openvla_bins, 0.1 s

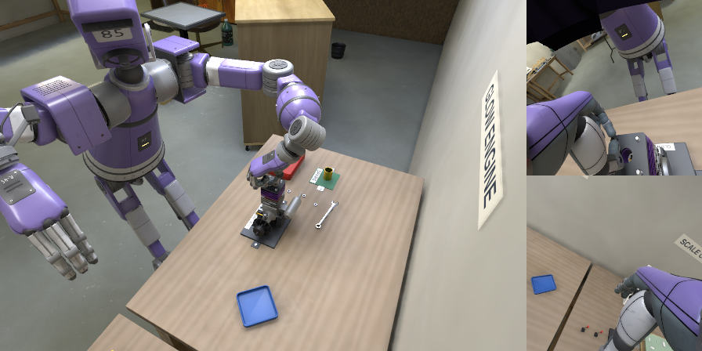R -308 102 499, 1 74 67, 79 41 -46, 96, tips 15 -12 123, 21 106 124, 4 106 125, -13 107 122. L 3 32 907, 1 74 68, 100 0 -2, 0, tips 17 -35 107, 18 -57 108, 6 -44 74, -10 -40 66. Base. Camera 796, -1 -74 -68

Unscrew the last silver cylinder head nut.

128 128 128 128 128 128 255 128 128 128 128 128 128 128 128 128 128 128 128 128 129 128 128 116 117 0 128 125 127 128 131 127 128 128 127 128 128 127 128 128 128
